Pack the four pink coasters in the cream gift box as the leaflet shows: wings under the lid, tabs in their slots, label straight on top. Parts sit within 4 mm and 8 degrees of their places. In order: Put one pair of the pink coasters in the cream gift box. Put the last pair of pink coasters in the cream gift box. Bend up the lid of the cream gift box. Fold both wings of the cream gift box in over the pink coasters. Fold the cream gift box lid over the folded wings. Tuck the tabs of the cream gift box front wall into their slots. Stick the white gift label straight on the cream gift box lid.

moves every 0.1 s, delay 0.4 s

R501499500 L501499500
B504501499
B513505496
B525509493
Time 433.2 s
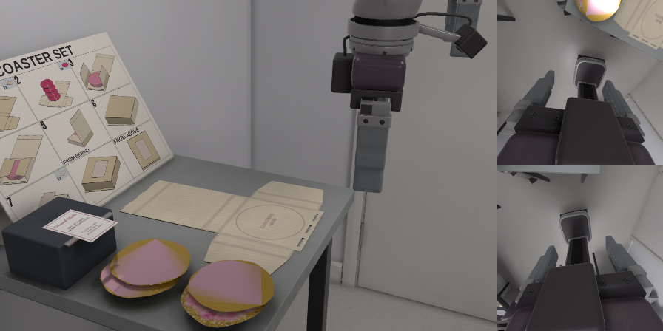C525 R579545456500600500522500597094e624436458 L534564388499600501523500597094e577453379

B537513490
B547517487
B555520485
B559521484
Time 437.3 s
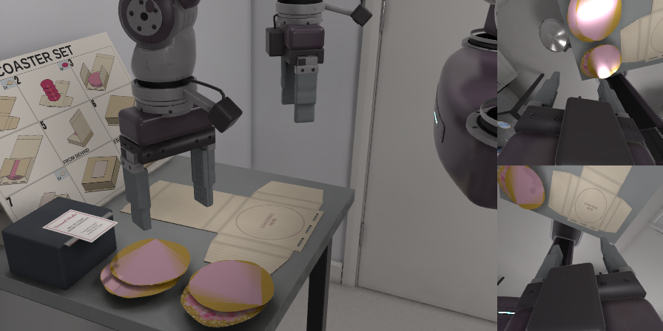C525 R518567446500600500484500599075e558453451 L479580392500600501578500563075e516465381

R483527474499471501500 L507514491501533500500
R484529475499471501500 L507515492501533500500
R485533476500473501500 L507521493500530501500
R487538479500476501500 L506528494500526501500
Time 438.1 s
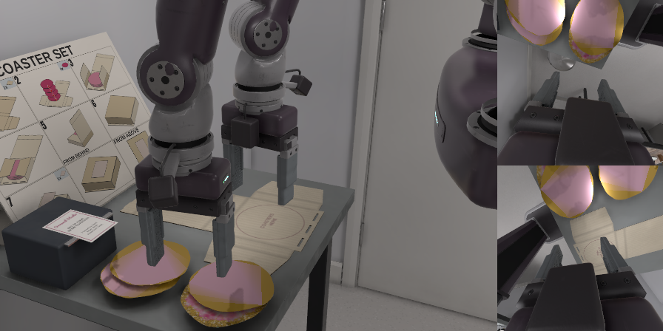C525 R504591425501600500416500555075e539475436 L483594384500600501596500472075e510473378

hold
R502499500 L502498501500500501500
hold
hold
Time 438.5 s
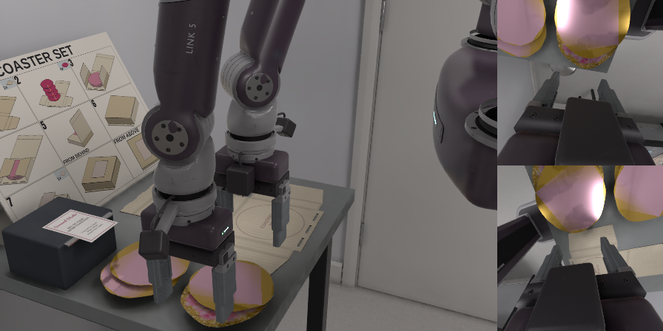C525 R501606421501600500409500542075e532488432 L484608383501600501591499457075e504484379

hold
hold
R502498501 L502498501
hold
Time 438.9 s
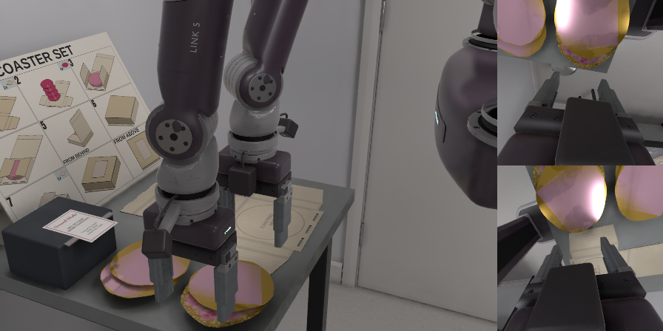C525 R502606421500600500409500542075e532488432 L484608383500600501591500457075e504484379

R502499501 L502498501
hold
R501499501
hold
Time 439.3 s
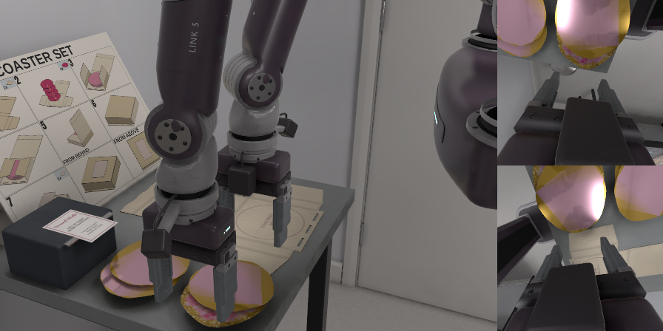C525 R501606421500600500409500542075e532488432 L484608383500600501591500458075e504484379

R501505499500501500500 L502505501
R501517497499501500500 L503514500500501500500
R500525497499501500500 L503521500
R500525499499501500500 L502524500
R500518497 L502518502
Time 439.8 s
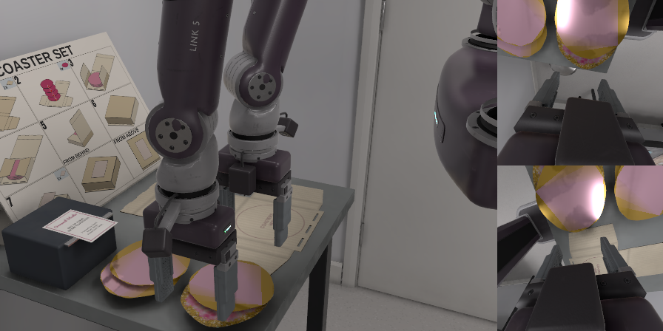C525 R502606421500600500409500542075e533488432 L484608383500600501591500458075e504483379

R498508492 L503508505
R496501488 L504500507
R495499487 L505498508
R495499488 L505499508
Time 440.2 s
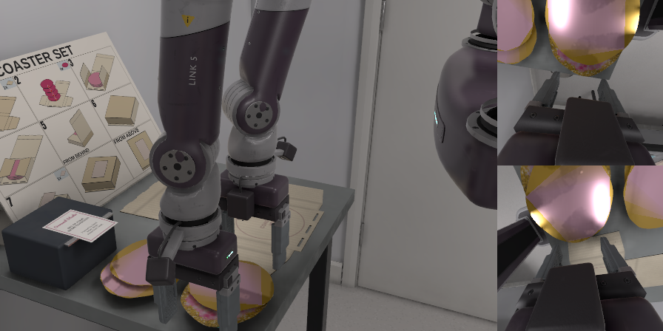C525 R501616420501600499410501543075e530496431 L485617383501600501590500457075e501491379

R494499488 L504499508
R496499490 L503499506
hold
hold
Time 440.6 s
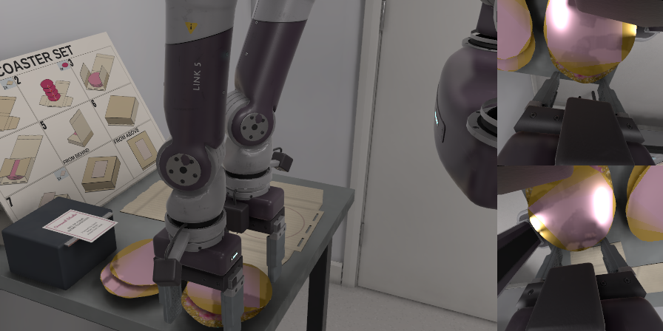C525 R499617415501600499410501543075e530499428 L486618386500600501590500457075e501493381

hold
R498496496 L503496504
R498493497 L504493506
R499490502 L505491512
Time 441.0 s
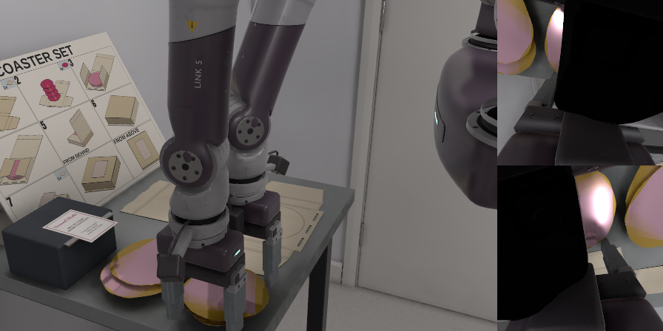C525 R498617413501600500410501544076e530500426 L487618387500600500590500457075e502493383

R501489509 L507490519
R504491518 L509492527
R506494526498498501500 L511496534501499500500
R507496533 L513498541
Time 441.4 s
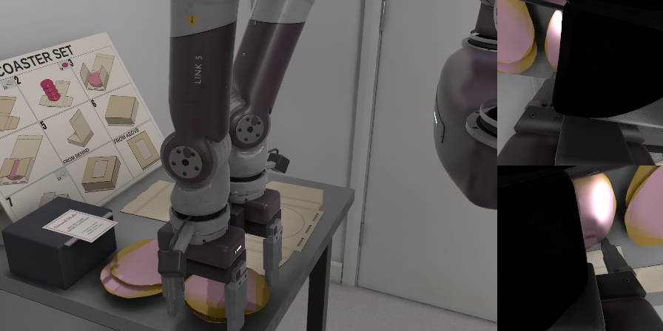C525 R498616413502600500410501544076e530500426 L487616388500600500590500457076e502491383

R509496537 L514499546501499500500
R511497541499498501500 L515499550
R511497543 L516498552501499500500
R512498544499498501500 L516498553
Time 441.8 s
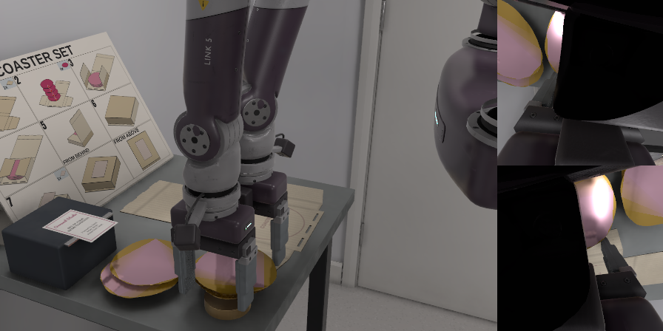C525 R501614423501600500410501543076e530495432 L490614398500600500591500458076e505489391

R512499544 L516499553503499500500
R511501541499498501500 L515501550
R510502538 L513503547503499501500
R509504532 L512504542
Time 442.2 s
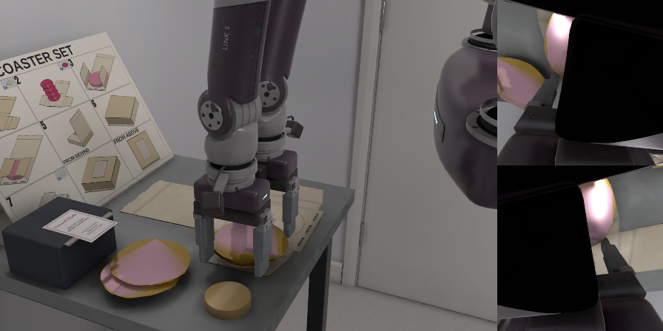C525 R506614440501600500409501542077e529492444 L496615414501600498591499459076e511490405

R508504526499499500500 L510503536
R505503518 L507502528
R503502510 L504501520
R501500503 L502499513
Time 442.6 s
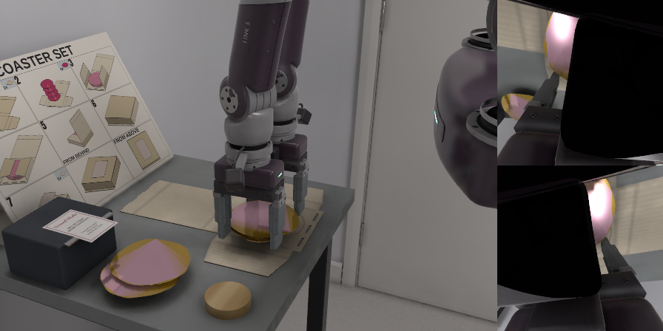C525 R512615461500600499408500540077e529491458 L502616435501600498592498461076e518493417

hold
hold
L500497506503500501500
hold
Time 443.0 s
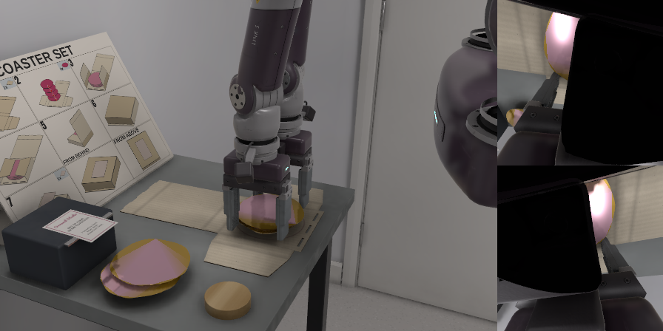C525 R514617469500600499408500540077e530492466 L505618443501600498592498461076e522497422

hold
R498502497 L499500507
R498505498 L499502508
R498506499 L499503509
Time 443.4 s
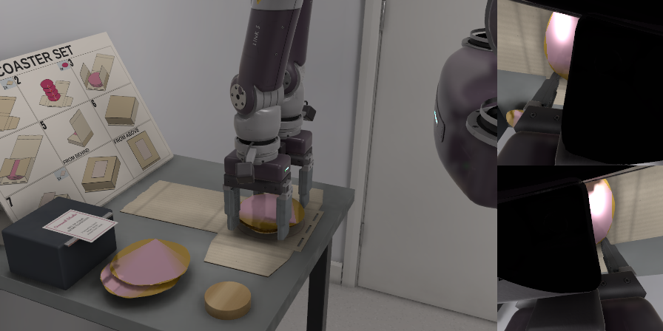C525 R514617469500600499408500540076e530492467 L505618443501600498592498461076e522497422

R498505499 L499503508
R499503500 L499502505
R500501501 L499500502
R501500500
L500498500
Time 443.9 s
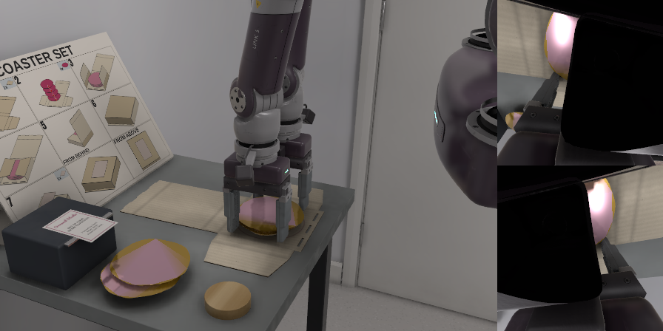C525 R514619470500600499408500540077e529494467 L505619444501600498592498461076e522499423

hold
hold
R501499499500499500518 L500499500501500500518
R501498500 L499498499
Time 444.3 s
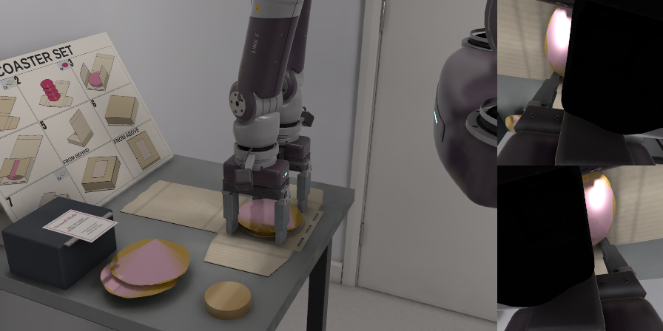C525 R514621471500600499408500540076e529496468 L504621445500600499592499461076e522500423

R502497502500500500500 L499497497
R503494504 L499494495
R502483502 L499483495
R498472498 L497472495
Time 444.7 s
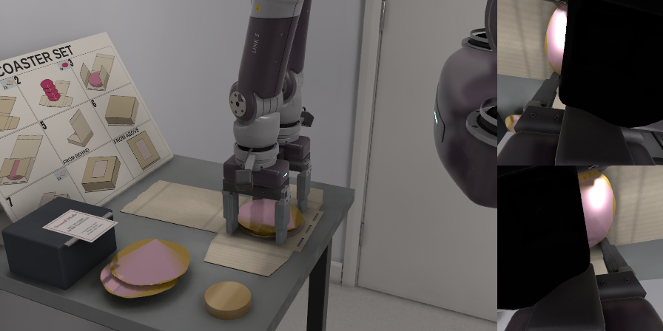C525 R514621471500600498408501539087e530496468 L504621445500600500592500461091e522500423

R488473488 L486473486
R478483479 L475482474500501500500
R469492473500501500500 L466492466
R465498470 L461498464500501500500
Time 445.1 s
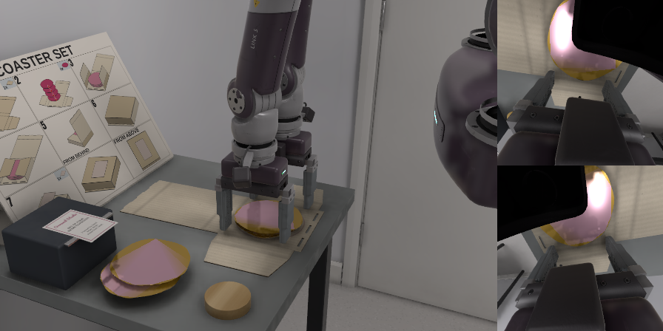C525 R514617472500600498408501539094e531493469 L503618443500600501592500461094e521496421

R465500470500501500500 L461500463
R466500470500501500500 L462500463499501501500
R467499470 L463500463499501501500
R467499470500501501500 L463500463500501501500
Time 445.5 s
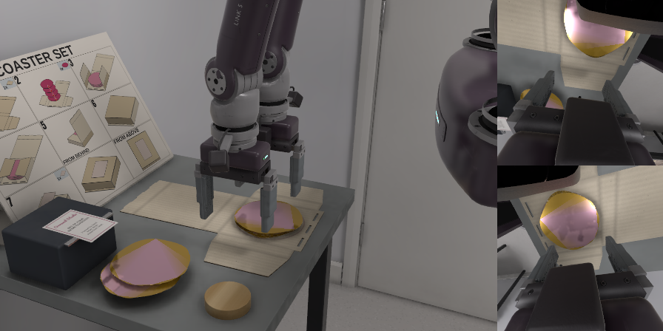C525 R506609465500600499408500540094e531488463 L494609435500600501592500460094e516490413

R466500470 L461500463500501501500
R465500470500501501500 L461500462
R466500470 L462500463499501500500
R468500472499501501500 L465500466
